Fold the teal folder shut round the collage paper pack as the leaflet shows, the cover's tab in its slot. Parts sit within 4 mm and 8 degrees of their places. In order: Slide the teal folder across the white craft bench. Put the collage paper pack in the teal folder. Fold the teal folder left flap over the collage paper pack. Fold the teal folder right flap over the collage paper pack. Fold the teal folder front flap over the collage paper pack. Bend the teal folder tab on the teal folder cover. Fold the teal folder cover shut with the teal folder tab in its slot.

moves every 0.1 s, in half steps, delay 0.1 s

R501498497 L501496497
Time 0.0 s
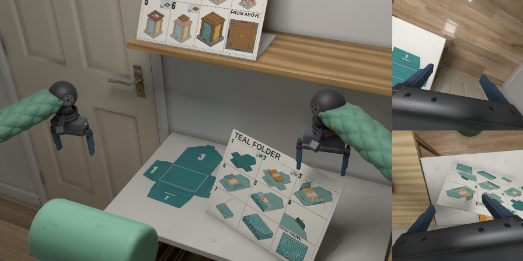C534 R575730536500600500404500530110e628692422 L386751600500600500404500529110e290715520

R501494497 L501494497
R501486497e496490514 L501486497e510490510
R501474497e498476513 L499472498e509476509
R500462496e498464513 L501460497e509464509
R500452496e496458514 L500452496e510460510
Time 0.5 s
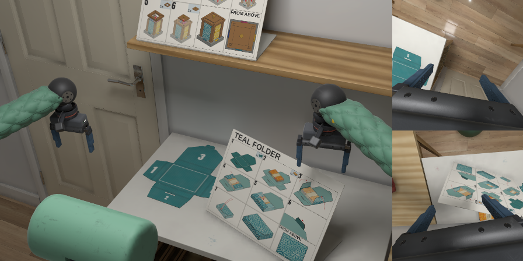C534 R575726536500600500404500529110e628690422 L386747600500600500404500529110e290712520

R499444498e495458516 L500444496e511460512
R499446498e495458516 L499444498e511458512
R499454498e496458514 L502454499e510458510
R501460497e498462513 L502460499e510460510
R501456497e498458513 L501454497e510458510
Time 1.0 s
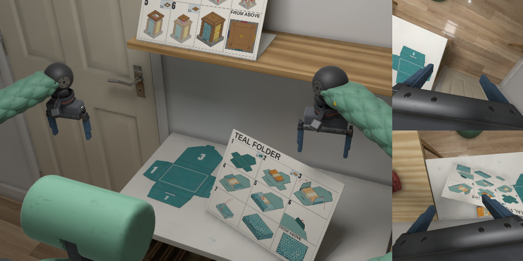C534 R575713536500600500404500529110e627678422 L386734600500600500404500529110e290701520

R501456497e496458514 L500454496e510458510
R501456497e496460514 L500456496e510460510
R501458497e496464514 L499458498e510464510
R501460497e496464514 L500458500e511466512
R501464497e496466514 L501462497e510466510
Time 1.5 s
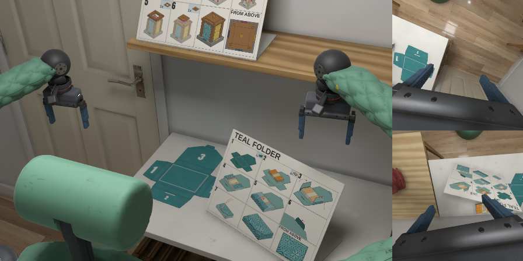C534 R575702536500600500404500529110e627667422 L386723600500600500404500529110e290689520

R501466497e496468514 L501466497e510468510
R500468496e497470515 L501468497e510470510
R498462497e497466515 L501462497e510466510
R499460498e497464515 L500458496e510464510
R501460497e497462515 L500458496e510464510
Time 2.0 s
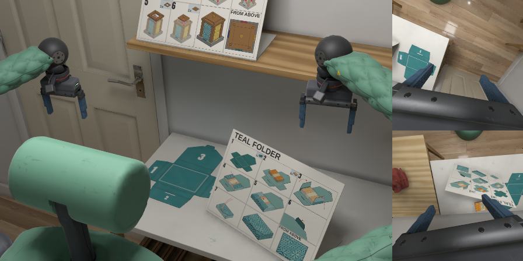C534 R575693536500600500404500529110e627657422 L386714600500600500404500529110e290680520

R501464497e498462513 L501464497e510462510
R501474497e498468513 L501474497e510468510
R501486497 L501486497
hold
hold
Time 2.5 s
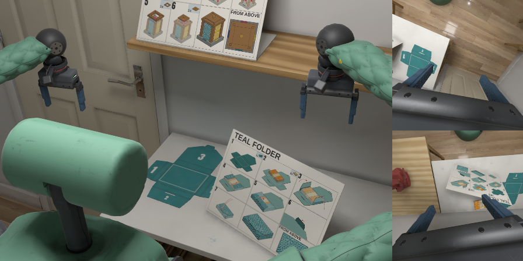C534 R575686536500600500404500530110e628648422 L387708600500600500404500529110e290671520

hold
R500496496
hold
B503502500
B509506500
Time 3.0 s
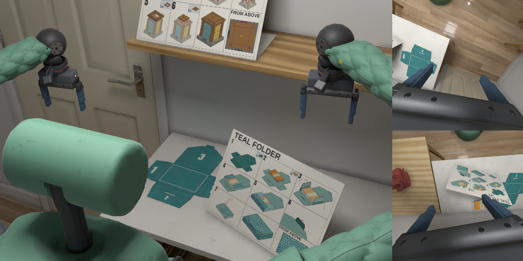C534 R575686536500600500404500529110e628649422 L387708600500600500404500529110e290671520

B516510500
B521514500
B525516500
B524515500
B521513500
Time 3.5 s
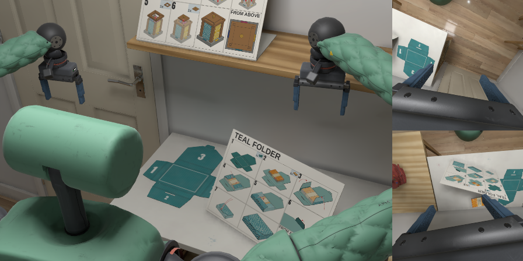C534 R572687549500600499404500529110e624649433 L383708612500600500404500529110e287672530

B515510500
hold
hold
hold
hold
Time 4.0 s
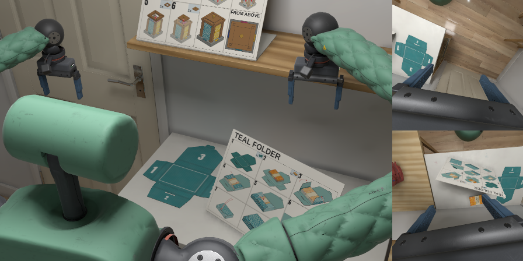C534 R570686553500600500404500530110e623649438 L381707617500600500404500529110e284671537

hold
hold
hold
hold
hold
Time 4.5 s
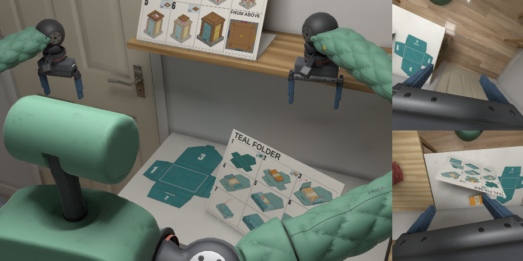C534 R570687555500600500404500529110e622649440 L381708618500600500404500529110e285671537

hold
R517526486500508500500 L525520500502502499500
R536556478499516503500 L551546506503504498500
R550576470498522505500 L571564508504504500500
R554582465498524505500e515540466 L578566509504504500500
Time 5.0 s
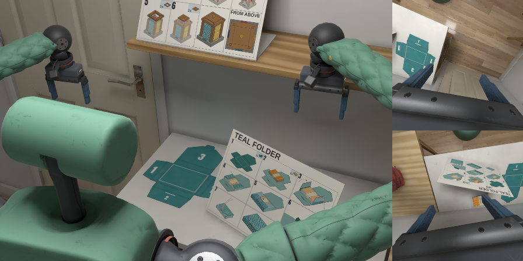C534 R574694551499600499407499537110e624652436 L388714618501600501405500531110e287673540

R555586463497526504500e515538462 L582572507505506497500
R550580463499526503500e513538465 L576568506505506497500
R549580461499526503500e511540466 L574568505505504497500
R550582463497526504500e509540467 L576570506505504497500e561524548
R551586465497526504500e509538470 L578572509505506497500e567526545
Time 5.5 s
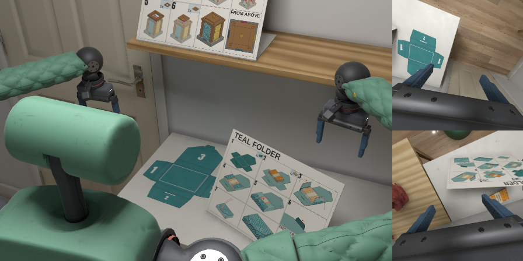C534 R589718541495600498419497559110e629664422 L410735621502600505406500535110e299678550

R552588466497526504500e507534471 L578572509505506497500e567530547
R547588474498528505500e505530484 L576572508505504497500e566534544
R539590483497530504500e503526496 L576572508505504497500e572534538
R515586515497532504500e500518530 L576570508507506496500
R491580546497534504500e496512571 L577574510507506496500
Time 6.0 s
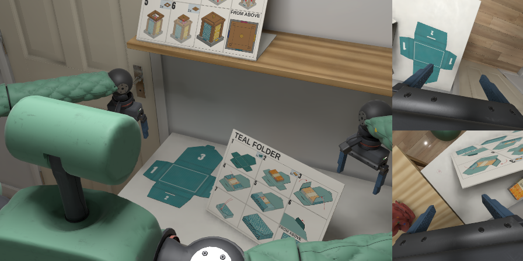C534 R602744535490599497438496578110e631673412 L432755624504599510408500540110e315685561

R471562571497532504500e491504599 L575574511505506497500
R455548584499530503500e486504611 L577574510505506497500
R448540588499526503500e481502614 L576570508505506497500
R449538586500526504500e476508614 L575568506505504497500
R451534585500526504500e473514611 L575568506505504497500
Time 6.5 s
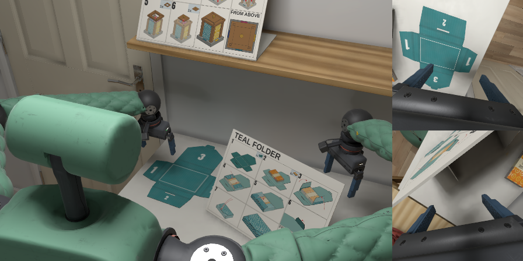C534 R593760556485599498462496593110e628674434 L454776628507599513411500545110e334695569

R448536588499526503500e467516617 L579568506507506496500
R448538588499524503500e461516615 L575572506507506496500
R448538588499524503500 L568574508505504497500
R449536590499526503500 L549576505503502498500
R449536590500526504500 L524570502503502498500e553544500
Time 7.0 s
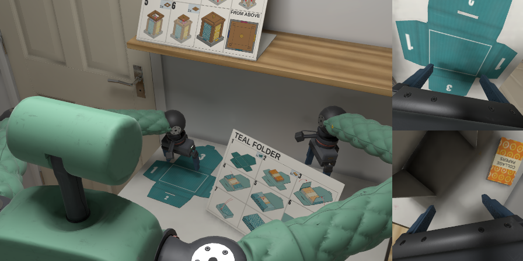C534 R580772581482598500486497599110e620677460 L474797630509598517413500549110e354707573

R450536587502526503500 L504552500
R449536586501526502500 L499526498
R449536586499526503500 L496508497
R449538590499526503500 L496504497
R453540588499526503500e424548597
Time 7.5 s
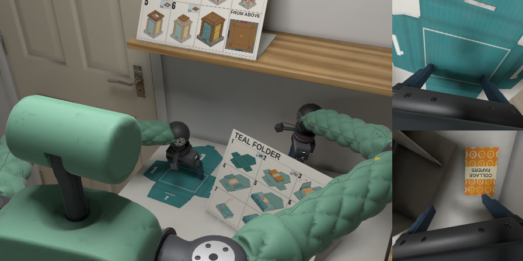C534 R567783605479598504512499599110e607685484 L476806630510598519413500549110e359712573

R453538588500524504500e419548593
R458532576499522503500e422548582
R468522557501518502500e434538567
R482510529e455526543
R494498510502502499500e472522525
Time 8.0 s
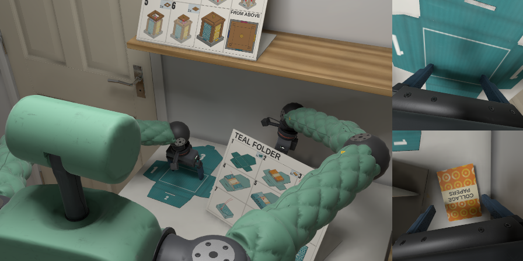C534 R556793625477597507531501595110e591693502 L476806630510598518413500549110e359712573

Re480522518
hold
hold
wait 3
R498494497
R498492497
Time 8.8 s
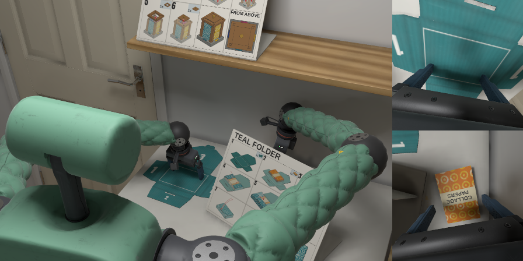C534 R556793626477597507531500595110e590693503 L476806630510598519413500549110e359713573

hold
hold
hold
R498518501 L500504496
R499538503 L498504492
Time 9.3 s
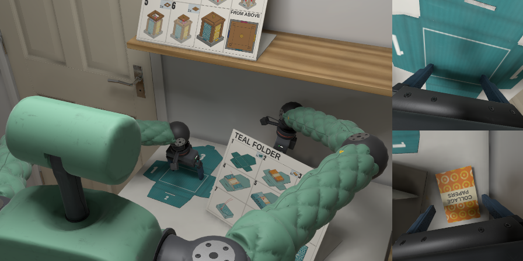C534 R556793625477597507531500595110e591693503 L476806630510598519413500549110e359713573

R498544501 L483504477
R498538501 L463504459
R499534498 L448506449
R498526497500500500460 L444504444e457504489
R498516497500500500460 L441504444e455500489
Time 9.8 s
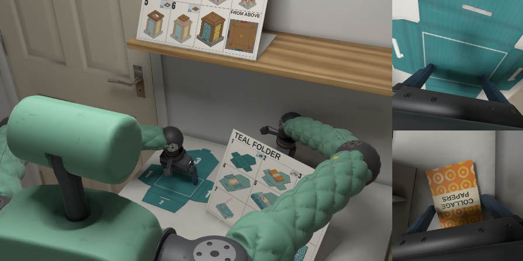C534 R557805626477597507531500595110e588700505 L469806622511598519413500549110e351713571

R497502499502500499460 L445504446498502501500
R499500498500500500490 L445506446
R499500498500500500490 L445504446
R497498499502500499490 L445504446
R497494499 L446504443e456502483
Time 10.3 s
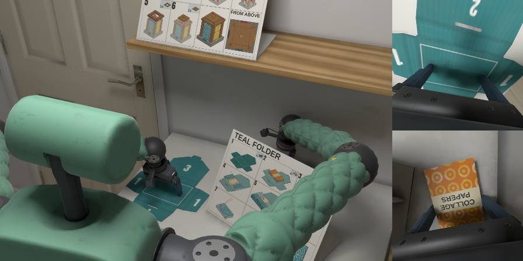C534 R556806626477597507531501595101e587702506 L455806608511598519413500550110e335711567

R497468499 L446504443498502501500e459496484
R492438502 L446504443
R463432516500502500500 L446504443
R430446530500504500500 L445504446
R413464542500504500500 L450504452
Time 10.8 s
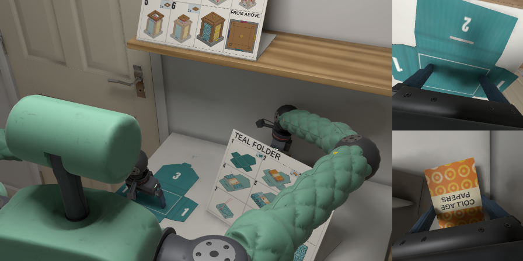C534 R550796629477597508532500595101e587696506 L441806593511598519414500551110e319710560

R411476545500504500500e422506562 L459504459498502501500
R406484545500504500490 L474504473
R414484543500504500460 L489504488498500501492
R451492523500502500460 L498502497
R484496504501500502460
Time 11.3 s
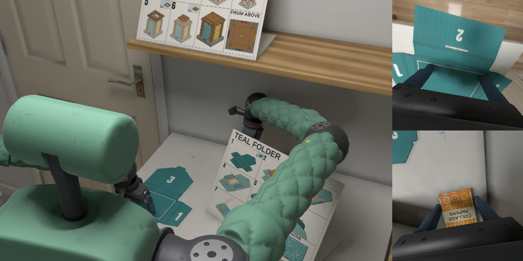C534 R527790641477597508535501594066e572694518 L434806587511598518414500552103e311709556

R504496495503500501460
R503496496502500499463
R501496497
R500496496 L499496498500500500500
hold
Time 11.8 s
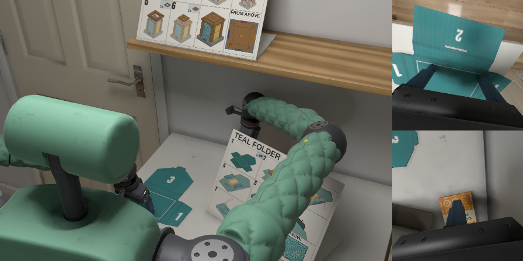C534 R527790641478597509535500594000e570694519 L434806586511598518414500551102e311709556

L502498499
hold
hold
R518502488501500502540 L502502499
R537506477501500502540 L501504497
R556510469500500500540 L491506489
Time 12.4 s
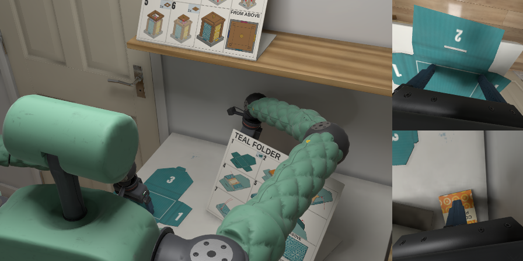C534 R529791639477597509535500594000e572694518 L434807586511598518414500552102e311709556

R559512467500500500540 L479506479
R552510471500500500540 L470506475
R536504478500500500540 L472506479
R520500487500500500540 L483506486
R506500494500500500527 L492506493
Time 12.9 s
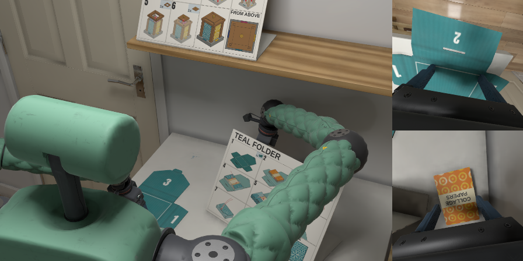C534 R542794633477597509535500594093e581695511 L429806582511598518414500552101e306709552

hold
L498506497
hold
hold
R496522497 L491484505496500497493
R495548498 L479468516493500495466
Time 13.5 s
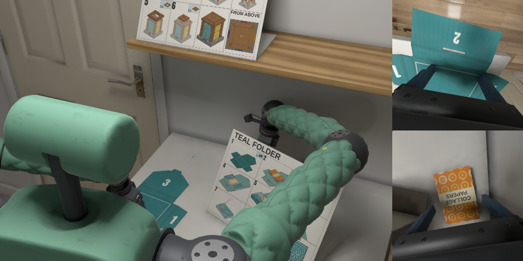C534 R542794633477597509535500594110e582696511 L428807582511598518414500552101e305709552

R495552498 L462474539484502488500e473478485
R501542497500500500460 L447492557475504484460
R503524496500500500460 L438502565471504482461
R503504496500500500460 L439502564473502481460
R501496497500500500460 L439500566473502481473
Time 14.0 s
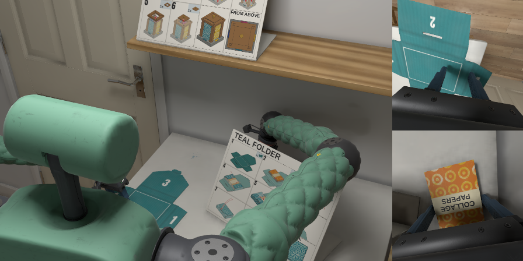C534 R541806633477597508535500594101e578703512 L417804594522597500417519552042e296705546

R501496497500500500490 L441500563474504482478
R503496496500500500490 L449500552478504485500
R503492496500500500490 L461500540483502489500e517516511
R501466497 L481498520492500493500e519510514
R494440501
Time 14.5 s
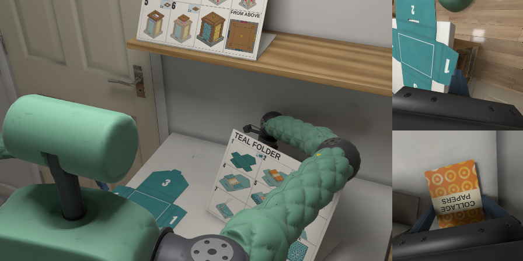C534 R541806633477597508535500594101e579703512 L402805610537590479423543547000e293707543

R469432515e467478527 L500496496500500500500
R439440530500502500500
R419458540500504500500
R412474544500504500500
R411480545500504500500
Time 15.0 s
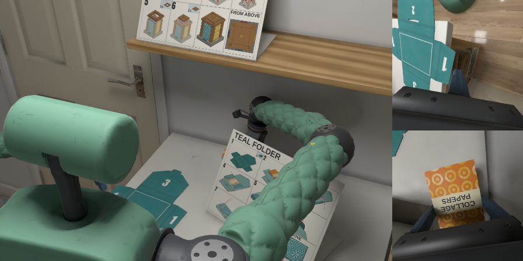C534 R530792639477597508536500593101e573695517 L400804610538590477423544546000e292707543

R411478542502504499500
R411476534502504499500
R406476525503504501500
R405482502501504502500e431508532
R407490481500506500500e447502525
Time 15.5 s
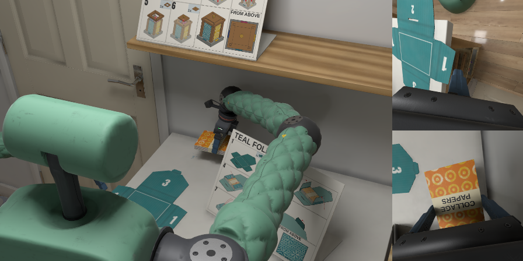C534 R505788650478597509540500592101e555695528 L401805610538590477423544546000e293707543

R416496455e475498512
R426500436500504500500e493494504
R431502426501504502500e503492498
R433504421501504502500e499494503
R437504423500504500500e495494503
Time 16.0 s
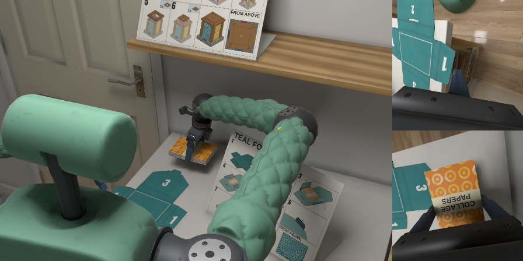C534 R482788637479597511544500590101e555688528 L401805610538590477423544546000e293707543

R434506422498504501500e490496506 Le515510510
R434506422e488496507
R435506420500502500500
R435504420500504500500
R435504420500504500500
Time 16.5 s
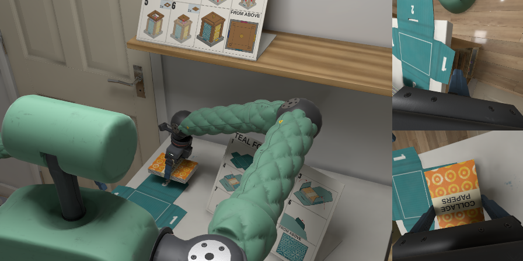C534 R464791617479597512547500588101e556681528 L401805610538590477423544546000e293707543

R436506421498504501500
R436506421498504501500
R435506424500504500500e461494517
R439510427
R459526447500502500500
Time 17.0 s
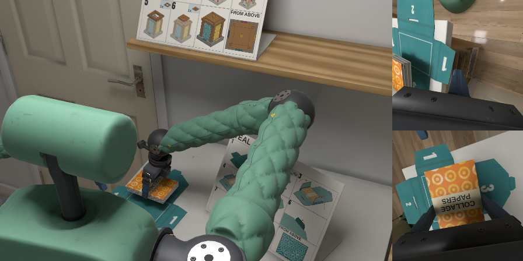C534 R446793596479597512551500586101e550675530 L401805610538590477423544546000e293708543

R479536471
R494524490
R500506496
hold
hold
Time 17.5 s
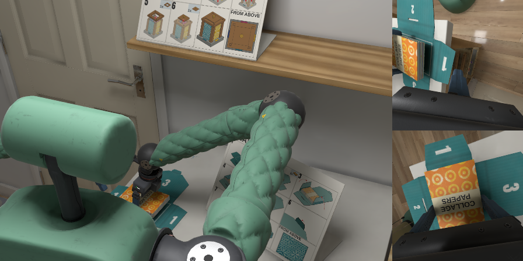C534 R440800589479597512552500586101e546678532 L401805611538590477423544546000e293708543

hold
hold
hold
hold
R503496498 L503494496
R504496495
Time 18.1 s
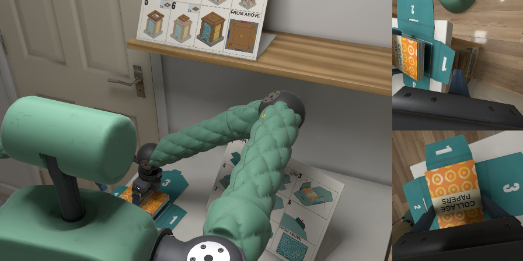C534 R440800589480597512552500586101e546678532 L401805610538590477423544546000e293708543

hold
hold
R502496499
hold
R501504497 L503498496
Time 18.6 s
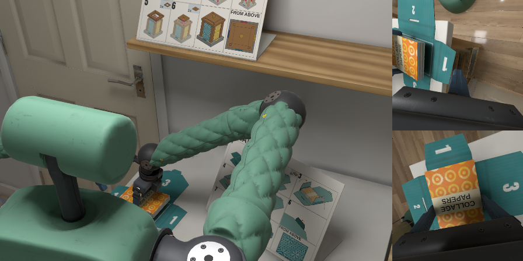C534 R440800589480597512552500586101e546678532 L401804610538590477423544546000e293708543

R501520497501502502500 L503500496
R499526498 L503500496501500502500
R499520498 L503502496
R501514497 L506510494498502497500
R503510496 L511528491494500490500
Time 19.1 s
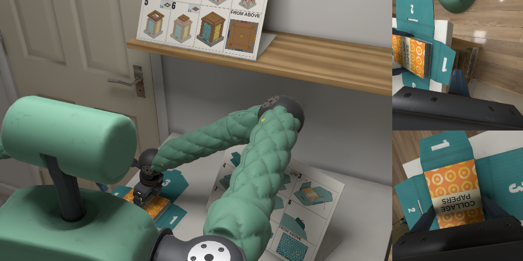C534 R440805589479597513552500585102e546682532 L401806610538590477423544547000e293708543

R503510496 L518530488494500490500
L522514486
L522492486497500495500e518506513
L515470489492500490500
R501512497 L515462489490500487500
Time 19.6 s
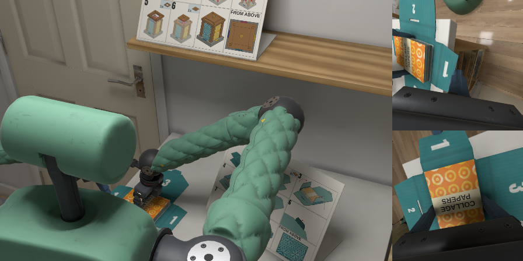C534 R440806589479597513552500585101e546682532 L405809608544586473427552544000e295712544

L516468489491500484500
L522478486492500486500
L525492484
L527496483
L523488485
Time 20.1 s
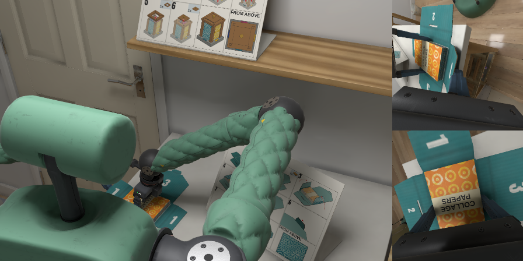C534 R440806589479597513552500585101e546682532 L410804605552579468432561541000e294713543

L522478486
L526476481
L531478478
L536486475e517502514
L536490475e520502516
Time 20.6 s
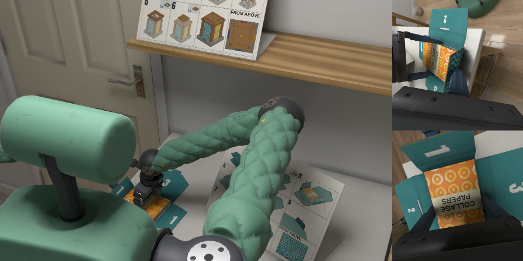C534 R440806589479597513552500585101e546682532 L417799601552579468432561541000e295712543

L536494478
L530496481
L523500483
L512502489
L504504495
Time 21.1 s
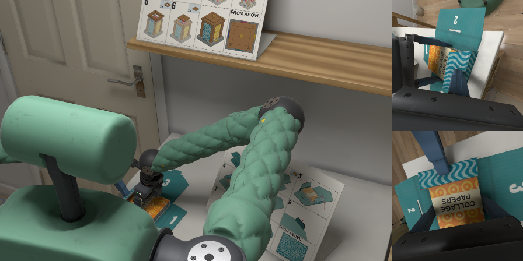C534 R440806589479597513552500585101e546682532 L424799596552579468432561541000e297712546

L501508497
L499516498
L499518498
hold
hold
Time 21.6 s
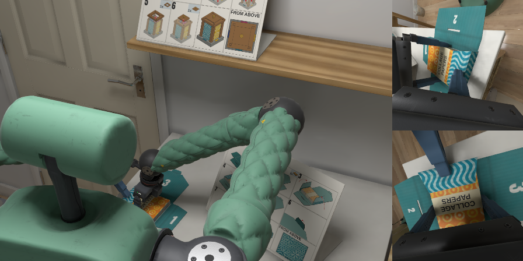C534 R440806589478597513552500585101e546683532 L424801596553579468433562541000e298713546

R501504497499500498510
R503496496
R515476489
R527456483499496498482e522472490
R539456476500478496500
R546472467501456493460
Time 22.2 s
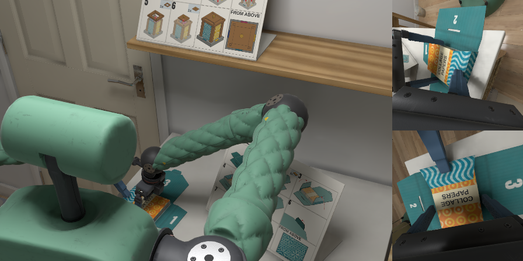C534 R443801587479597512551500586110e548679531 L424801596553578467433562541000e298713546

R548488467501440490460
R548498467502430487460
R550500467501424486460e520506491
R549500468499424487460e510498494
R550500467499424487476
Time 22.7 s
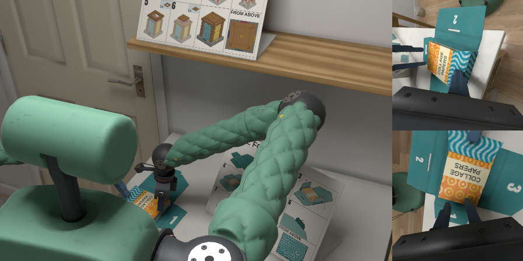C534 R455798579485599503497496600024e558675527 L424801596553578468433562541000e298713546

R550504467501426486500
R552506471502426487500
R551518469499426487500
R549528473500430488500e498506501
R542532477500440488500e496510505 Le514504508
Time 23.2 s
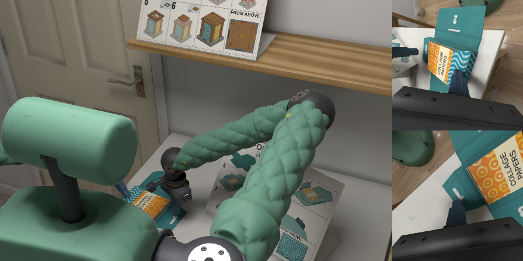C534 R469801571497600498433500574000e562673524 L424801596553578468433562541000e298713545

R524520486501464493500e496514505
hold
hold
hold
hold
